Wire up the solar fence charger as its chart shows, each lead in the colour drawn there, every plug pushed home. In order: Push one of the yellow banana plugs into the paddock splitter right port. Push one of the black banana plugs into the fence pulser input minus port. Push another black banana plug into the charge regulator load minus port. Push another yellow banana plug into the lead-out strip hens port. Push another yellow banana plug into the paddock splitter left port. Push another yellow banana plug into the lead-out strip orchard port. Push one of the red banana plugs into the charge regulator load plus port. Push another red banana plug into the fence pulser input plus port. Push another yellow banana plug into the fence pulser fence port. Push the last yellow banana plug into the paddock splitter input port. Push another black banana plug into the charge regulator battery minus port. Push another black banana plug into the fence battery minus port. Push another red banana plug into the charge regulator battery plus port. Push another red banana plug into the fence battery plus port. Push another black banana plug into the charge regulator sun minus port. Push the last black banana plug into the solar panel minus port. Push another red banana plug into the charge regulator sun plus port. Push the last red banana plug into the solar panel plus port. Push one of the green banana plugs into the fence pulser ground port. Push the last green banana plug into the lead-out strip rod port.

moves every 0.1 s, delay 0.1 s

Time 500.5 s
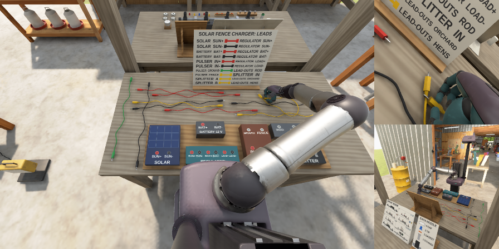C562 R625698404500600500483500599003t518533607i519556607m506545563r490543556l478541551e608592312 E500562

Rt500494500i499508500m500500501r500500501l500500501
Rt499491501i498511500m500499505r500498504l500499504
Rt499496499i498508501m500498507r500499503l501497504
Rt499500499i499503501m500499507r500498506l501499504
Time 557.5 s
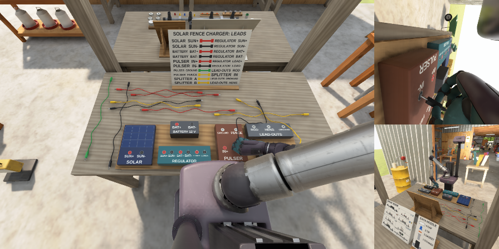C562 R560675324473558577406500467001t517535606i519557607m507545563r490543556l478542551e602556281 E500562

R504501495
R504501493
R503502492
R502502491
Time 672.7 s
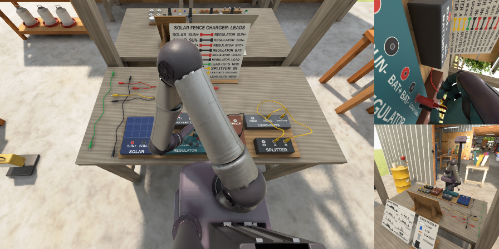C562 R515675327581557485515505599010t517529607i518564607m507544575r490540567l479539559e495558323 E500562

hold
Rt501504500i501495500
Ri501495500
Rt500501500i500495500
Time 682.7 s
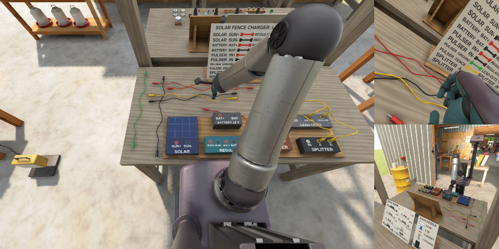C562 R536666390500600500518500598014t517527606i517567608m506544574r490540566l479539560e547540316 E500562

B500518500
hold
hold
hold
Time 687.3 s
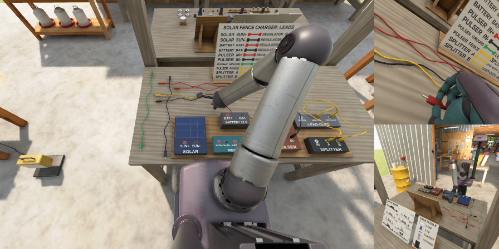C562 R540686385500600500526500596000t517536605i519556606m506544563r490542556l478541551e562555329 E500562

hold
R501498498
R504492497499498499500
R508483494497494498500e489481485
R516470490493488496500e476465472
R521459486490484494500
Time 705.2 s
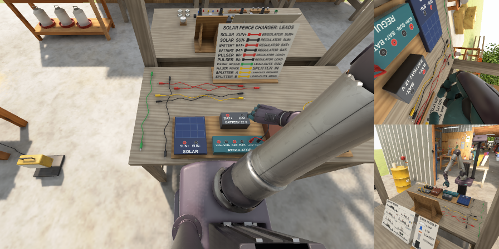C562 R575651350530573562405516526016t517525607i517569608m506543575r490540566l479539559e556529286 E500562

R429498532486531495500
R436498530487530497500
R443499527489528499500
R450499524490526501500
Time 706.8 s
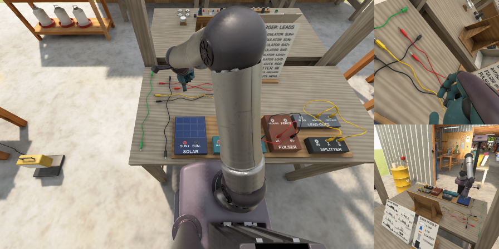C562 R491651391516596478512520597016t517525607i517569608m506543575r490540566l479539559e512540312 E500562

R430515533512528508500
R434525531512525506500
R444541526512521505500
R456555519512519503500
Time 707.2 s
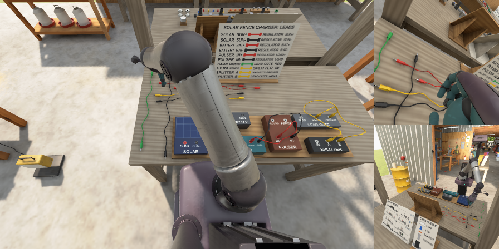C562 R468659403504599488540510591016t517525607i517569608m506543575r490540566l479539559e494555318 E500562

R472563511510515502500
R486561505508513502500e466549509
R496548501506509502500e478536506
R501533499504506501500e486525504
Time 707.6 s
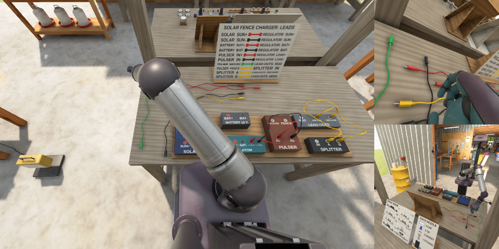C562 R461679407500600497555502584016t517525607i517569608m506543575r490540566l479539559e481572321 E500562

R502518499503503500500e492514501
hold
hold
hold
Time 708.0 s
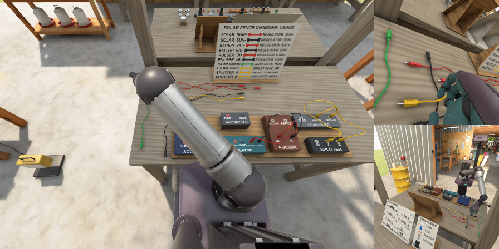C562 R461684407500600500557500582016t517525607i517569608m506543575r490540566l479539559e479575322 E500562

hold
hold
hold
R503499498
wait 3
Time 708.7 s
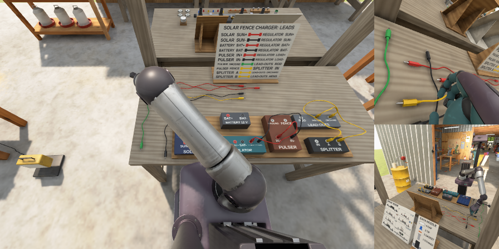C562 R461684406501600500557500582016t517525607i517569608m506543575r490540566l479539559e479575322 E500562

R498501502
R494506505
R489515510500501501500
R485524513
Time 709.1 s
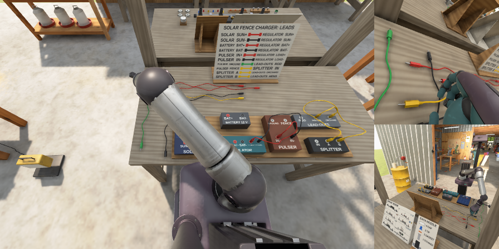C562 R459686408500600500557500582016t517525607i517569608m506543575r490540566l479539559e479578323 E500562

R487530512
R491531508
R496525504
R499517501
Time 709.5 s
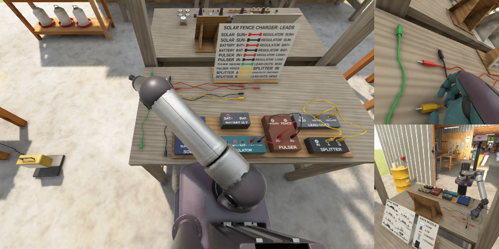C562 R455696412500600499558501582016t517525607i517569608m506543575r490540566l479539559e477589327 E500562

hold
hold
hold
Rt501505499i501495500
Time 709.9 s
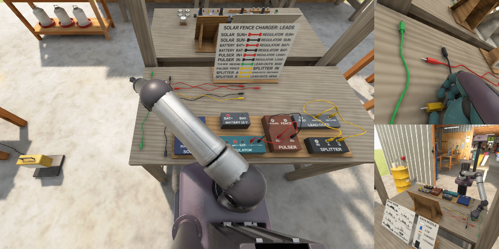C562 R455698412500600500558500582016t517525607i517568608m506543575r490540566l479539559e477591327 E500562

hold
Ri500495500
Rt500502500i500496500
Ri500496501
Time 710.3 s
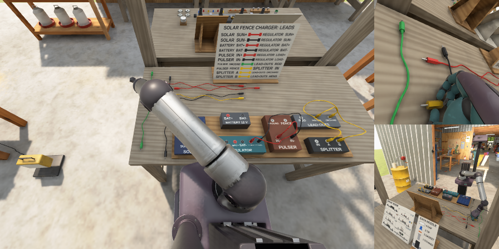C562 R455698412500600500558500582008t518530606i518563607m506543575r490540566l479539559e477591327 E500562

R501500499t500502501i501496501
Rt500503500i500496500
Rt500500499i500499500
Rt501509495i501492495m500500498r500500498l500501499
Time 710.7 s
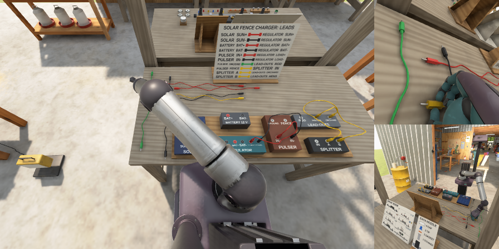C562 R455698412500600500558500582006t517531607i518560608m506543574r490540566l479539559e476591327 E500562

Rt502518490i503484490m500500497r500500497l501500497
R501499498t503523487i505479486m500500497r500500497l501500497
R501493499m500500497r500500497l501501497
R501486499t503522488i504479486m500500497r500500497l501501497
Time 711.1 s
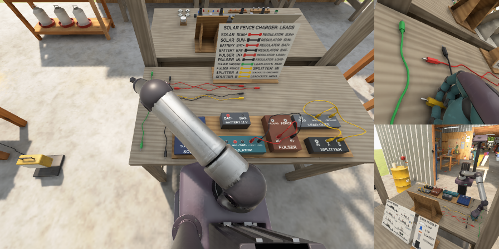C562 R455698412500600500558500582000t518536604i519557607m506543571r490540562l479539556e477591327 E500562

R501476499i505478485m500500497r500500497
R501469499t502521487m500500497r500500497l500500498
R501470499m500500497r500501497l500500498
R501475499
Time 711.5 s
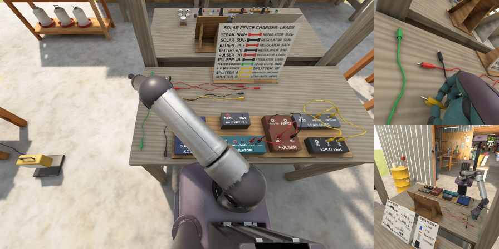C562 R455690412500600500557500582000t519536605i518557608m506543567r490540559l479540553e478585325 E500562

R501485499i505478483m500500497r500501498l500501498
hold
hold
Rm500501499r499501499l500501499
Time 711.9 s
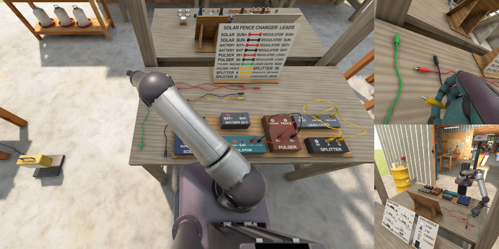C562 R455686412500600500558500582000t519536605i519557608m506544563r490542556l478542551e478582325 E500562

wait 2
R509494497500500499500
R518488495499499498500
R535478490497496497500
R550470487495494496500
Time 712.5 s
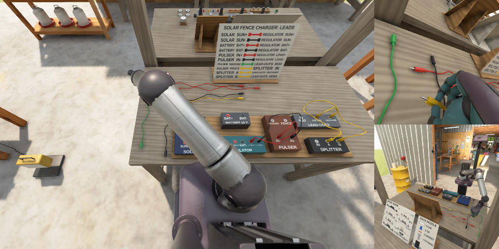C562 R460683410502600498556500583000t519536605i519557608m506544563r490542556l478542551e480577324 E500562

R563464483494491495500
R569463481494489495500e537446490
R572465480494486495500e542448489
R574467480495484494500e545452487
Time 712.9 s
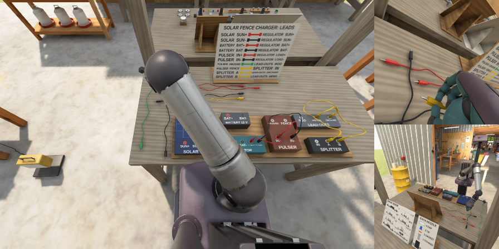C562 R482671405508599492546503589000t519536605i519557608m506544563r490542556l478542551e491559320 E500562

R575471479495481494500e546456486
R576475478495478494500
R577480478496475494500
R578484477497472494500
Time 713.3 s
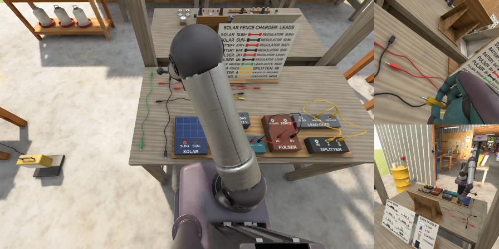C562 R508662398517598490523506597000t519536605i519557608m506544563r490542556l478542551e507545315 E500562

R579488477498470493500
R579492476499469493500
R579495476501469492500
R579498475503469492500
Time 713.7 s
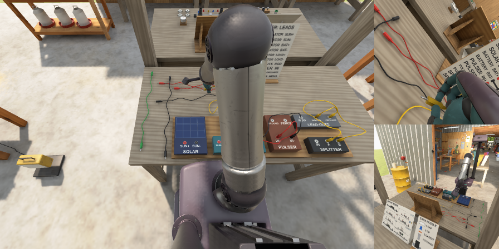C562 R535659390528596497488507599000t519536605i519557608m506544563r490542556l478542551e522537311 E500562

R579499474505471492500
R579500474507473492500
R579500474510477491500e511509517
R580500474511480490500e517513524
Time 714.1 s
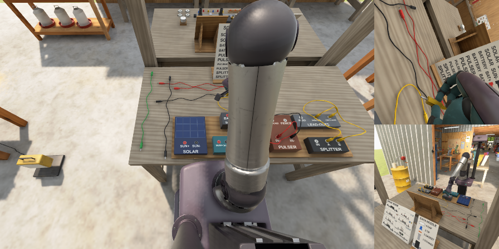C562 R562659382536592514457503590000t519536605i519557608m506544563r490542556l478542551e527537312 E500562

R580500475513484489500e525517528
R580500476513487489500e535520530
R580501475513491489500e542523530
R580501475513494489500e547525528
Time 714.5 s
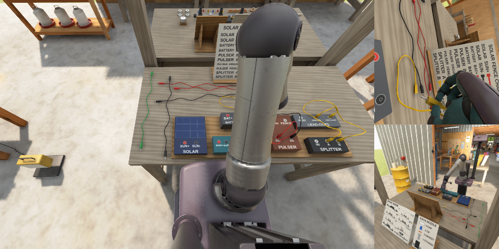C562 R589659375543584534442497582000t519536605i519557608m506544563r490542556l478542551e537543322 E500562

R579501476513497489500e550528525
R579501476512499488500
R578502476511500488500
R576503477510501488500
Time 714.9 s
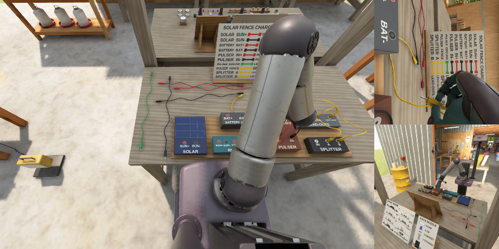C562 R616659367553572546440494579000t519536605i519557608m506544563r490542556l478542551e554552329 E500562

R566511480508501490500
R551519484506501492500
R531524490t501520487i505478482m500501499r500501500
R514522495t502523484i505477483
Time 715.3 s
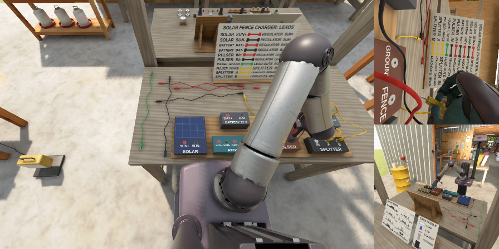C562 R636664361560562550440494579000t519536605i519557608m506544563r490542556l478542551e570563332 E500562

R504514498
hold
hold
hold
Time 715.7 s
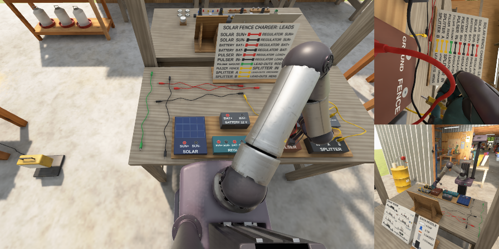C562 R637668361560562551440494580000t519536605i519557608m506545562r490543556l478542551e573567333 E500562

hold
hold
R498499499
R497499499
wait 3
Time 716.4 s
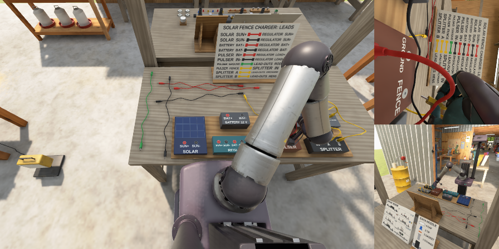C562 R636668361560562550440494580000t519536605i519557608m506545562r490543556l478542551e572566333 E500562

hold
R502507502
R503515504
R503519505
R502518503
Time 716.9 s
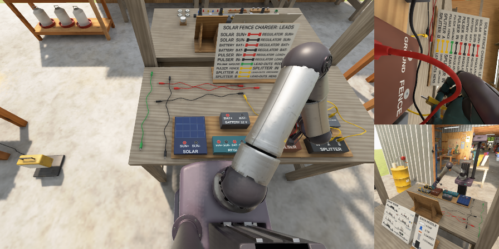C562 R637671362560562550440494580000t519536605i519557608m506545562r490543556l478542551e574570334 E500562

R501514501
R500510500
R499506500
R499503499
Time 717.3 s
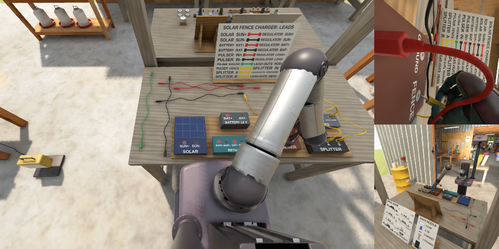C562 R638675363560562551440494580000t519537605i519557608m506545562r490543556l478542551e575573335 E500562

hold
hold
R499501497
R498501495
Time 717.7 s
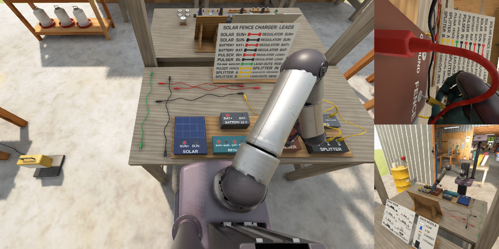C562 R638676363560562551440493580000t518537605i519557608m506545562r490543556l478542551e576573335 E500562

R498501493
R497501493
R498501493
R497501493
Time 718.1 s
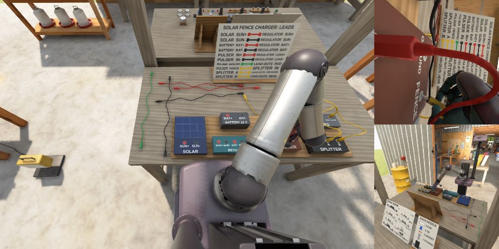C562 R637676362560562550440494580000t518537605i519557608m506545562r490543556l478542551e576573335 E500562

R496500493
R493500492
R492500492
R491500492
